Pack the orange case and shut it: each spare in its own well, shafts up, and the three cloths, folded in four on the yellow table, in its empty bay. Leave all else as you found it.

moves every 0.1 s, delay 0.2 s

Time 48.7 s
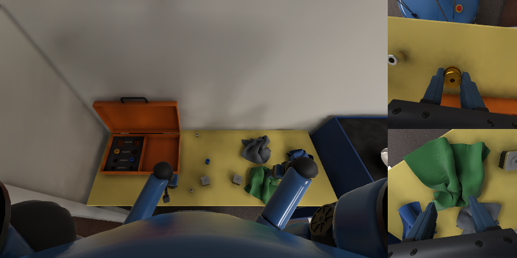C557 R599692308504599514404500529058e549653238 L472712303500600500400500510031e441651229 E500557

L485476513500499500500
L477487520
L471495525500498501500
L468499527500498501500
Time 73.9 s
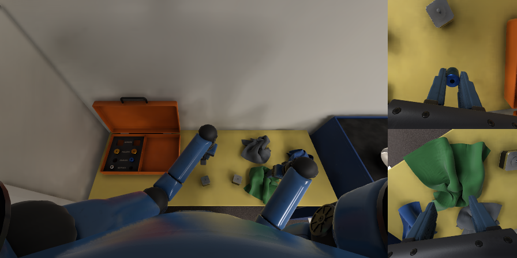C557 R599692308504599514404500529058e549653238 L517699337500600500407500537024e468648274 E500557

L457499500500496500500
L458500500500496501500
L458500500500496501500
L458499501500496500500
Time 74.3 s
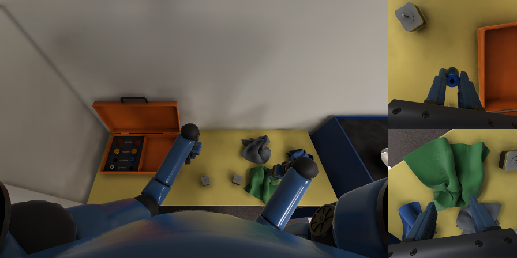C557 R599692308504599514404500529058e549653238 L497698337501600500405501531024e460651268 E500557

L457499501500497500500
L457500500500497501500
L458500500500496501500
L458499500500496501500
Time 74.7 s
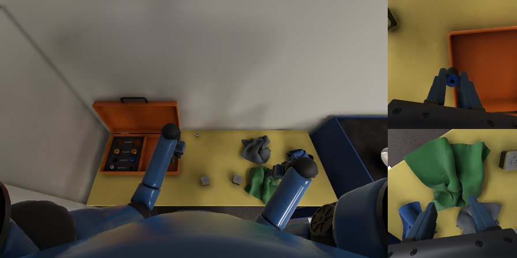C557 R599692308504599514404500529058e549653238 L477697338501600500403501526024e454652263 E500557

L458499501500496501500
L458499501500496501500
L457499500500496501500
L458499500500496500500
